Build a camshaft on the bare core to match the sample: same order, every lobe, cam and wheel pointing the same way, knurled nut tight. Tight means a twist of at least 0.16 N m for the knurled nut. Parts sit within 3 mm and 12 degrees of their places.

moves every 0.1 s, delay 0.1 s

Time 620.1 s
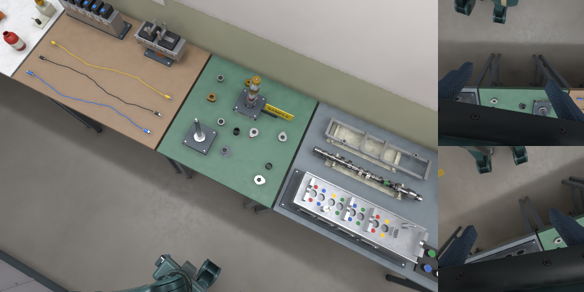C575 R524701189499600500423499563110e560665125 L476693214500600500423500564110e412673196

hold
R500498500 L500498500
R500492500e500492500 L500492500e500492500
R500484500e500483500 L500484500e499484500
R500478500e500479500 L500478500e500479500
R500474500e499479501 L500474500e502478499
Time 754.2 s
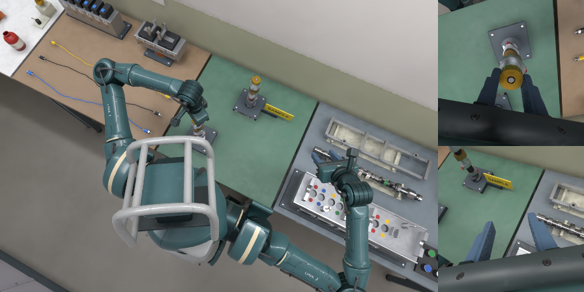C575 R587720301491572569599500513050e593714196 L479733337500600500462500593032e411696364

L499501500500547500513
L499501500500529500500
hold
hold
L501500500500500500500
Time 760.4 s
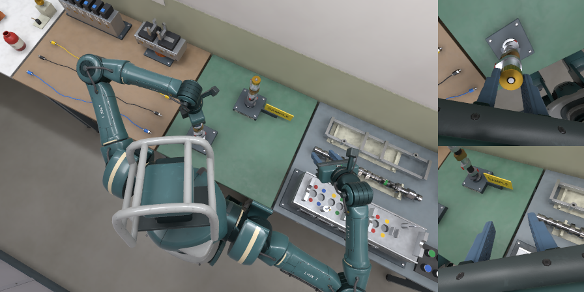C575 R587720301491572569599500513050e593714196 L479733337500600500513500401032e406680359

L500501500501550500500
L500501500501551500500e503507503
L500501500500551500500
L500501500500551500500
L500501500501551500500
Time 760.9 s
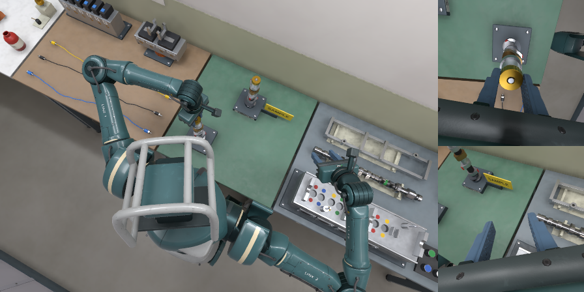C575 R587720301491572569599500513050e593714196 L479733337500600500426500433032e408686361

L500501500501550499500e502507502
L500501500500550499500
L500501500500551500500
L500501500500551500500
L500501500500550499500e501508502
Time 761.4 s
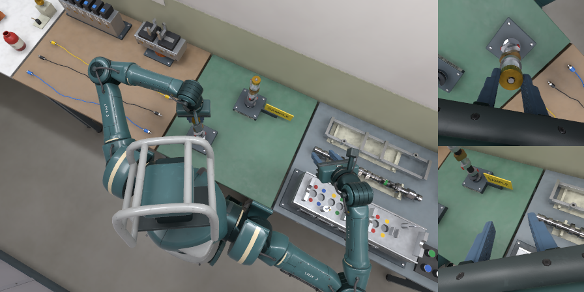C575 R587720301491572569599500513050e593714196 L479733337500600500402500522032e410691363

L500501500500550499500
L500501500500551500500
L500501500500551500500
L500501500500550500500e501507502
L500501500500550500500
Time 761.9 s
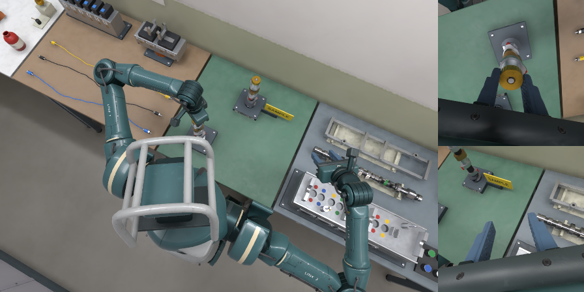C575 R587720301491572569599500513050e593714196 L479733337500600500462500592032e411696364

L500501500500547500513
L500501500500529500500
L500501500500511500500
L500500499
hold
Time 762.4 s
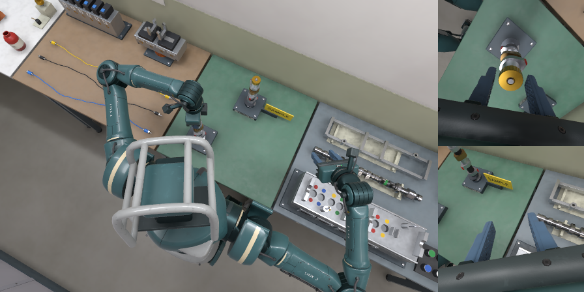C575 R587720301491572569599500513050e593714196 L479733336500600500507500600045e412698365

hold
hold
L500500500500479500500
L500500500500458500500e495491498
L500500501500450500500
L500500500500450499500
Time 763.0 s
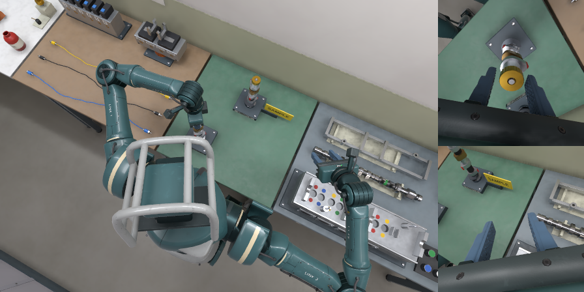C575 R587720301491572569599500513050e593714197 L479734336500600500467500594045e411696364

L500500500500450500500
L500499500500450500500e497488497
L500499500500450500500
L499500500500450500500
L500500500500450499500
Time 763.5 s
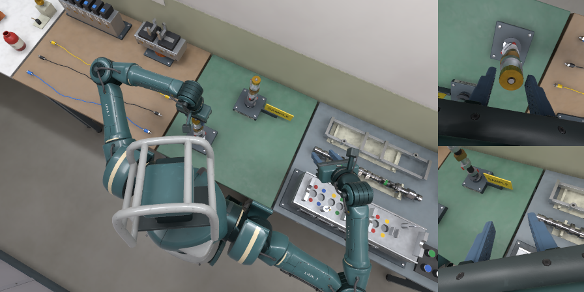C575 R587720301491572569599500513050e593714196 L479733336500600500404500528045e409691363

L500500500500450499500e496489496
L500500500499450500500
L500500500499450500500
L500500500500450500500
L500500500500450500500e497490496
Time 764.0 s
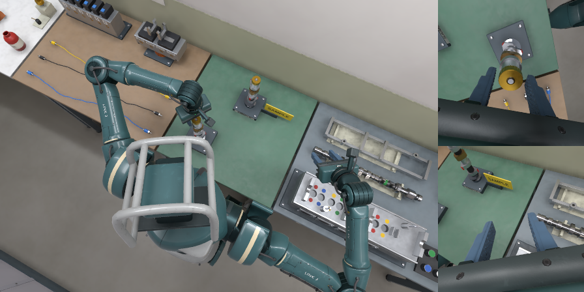C575 R587720301491572569599500513050e593714196 L479734337500600500422500438045e408686361

L500499500500451500500
L500499500500451500500
L500500500500450500500
L500500500500450500500e498488495
L500500500500450500500
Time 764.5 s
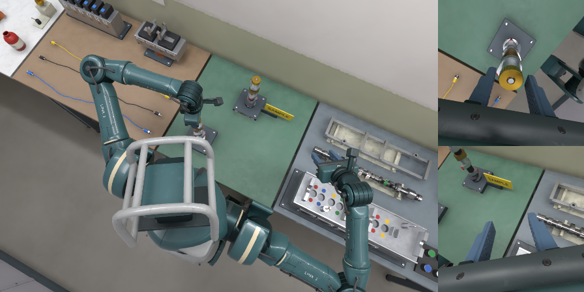C575 R587720301491572569599500513050e593714197 L479733337500600500505500400045e407680359

L500500500500450499500
L500500500500450499500
L500500500499454500500e498489494
L500500500499471500500
hold
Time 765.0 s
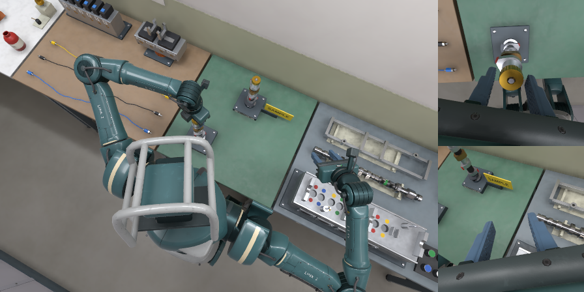C575 R587720301491572569599500513050e593714197 L479734337500600500580500440045e405676356

hold
L500500500500501500478
hold
hold
hold
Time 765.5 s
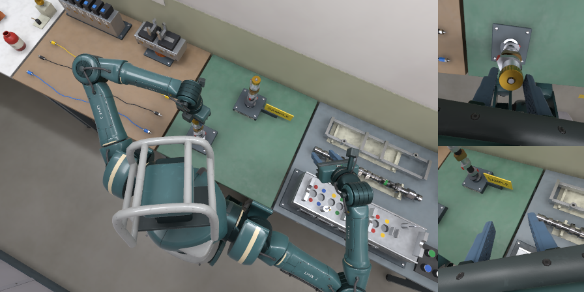C575 R587720301491572569599500513050e593714197 L479733337500600500582500443034e405676356

hold
hold
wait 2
L500500500501520500500
L500500500501541500500
L500500500500549500500
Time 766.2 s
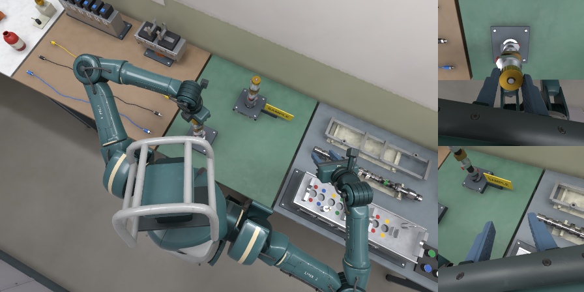C575 R587720301491572569599500513050e593714197 L479733337501600500561500421033e406678357

L500500500500549500500e503508504
L500500500501549500500
L500500500501550500500
L500500500501550500500
L500500500501549500500e503507503
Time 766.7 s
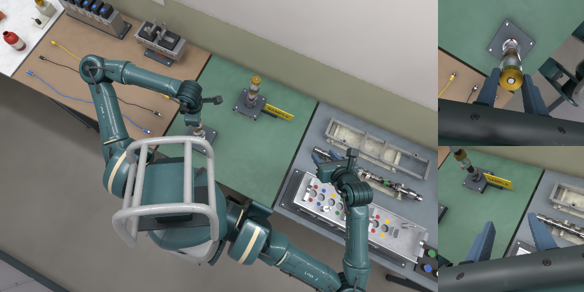C575 R587720301491572569599500513050e593714196 L479733337500600500472500404033e407684360

L500500500501549500500
L500500500501549500500
L500500500501549500500
L500500500501550500500e502508503
L500500500501550500500
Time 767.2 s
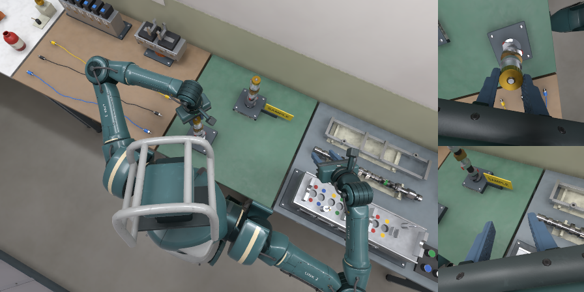C575 R587720301491572569599500513050e593714196 L479733337500600500406500466033e408688362

L500500500500549500500
L500500500500549500500e502506502
L500500500500550500500
L500501499500550500500
L500501499500550500500
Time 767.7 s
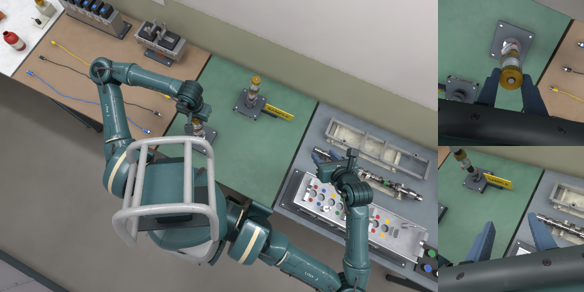C575 R587720301491572569599500513050e593714196 L479733337500600500416500554033e410693363

L500501500500551499500e501509502
L500500500500548499500
L500500500500530500500
hold
hold
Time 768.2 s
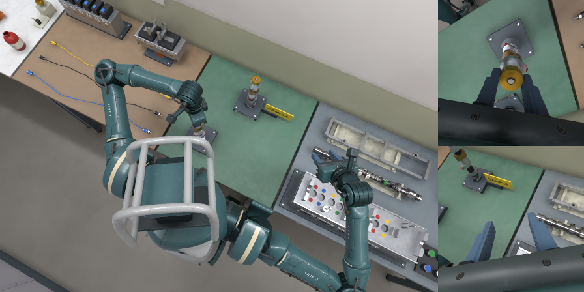C575 R587720301491572569599500513050e593714196 L479733337500600500464500593033e411696364

hold
L500500500500502500518
hold
hold
hold
hold
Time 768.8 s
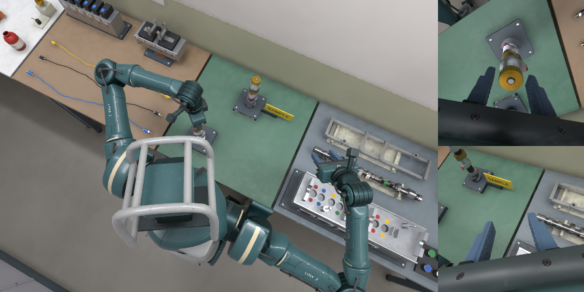C575 R587720301491572569599500513050e593714196 L479733337500600500465500594051e411696364

hold
L499493500e497491498
L499481500e496479495
L493477506e489482494
L482483517e477496494
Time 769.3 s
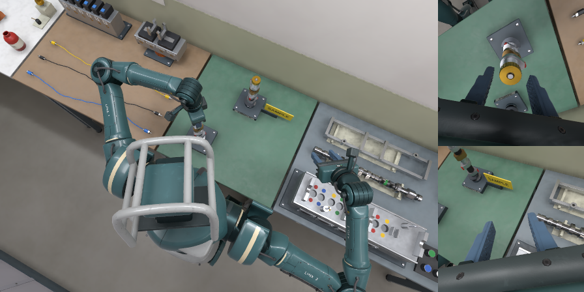C575 R587720301491572569599500513050e593714196 L478727338500600500465500594051e409690363

L473490526e468505493
L470496530e466508491
L472498529
L475499524500500500500
L483499516
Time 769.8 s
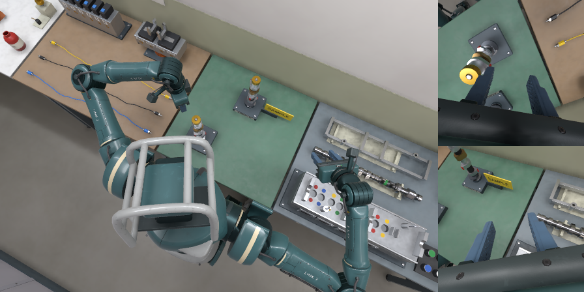C575 R587720301491572569599500513050e593714196 L463724352500600500465500594051e392694358

L492500508
L499500502
hold
hold
hold
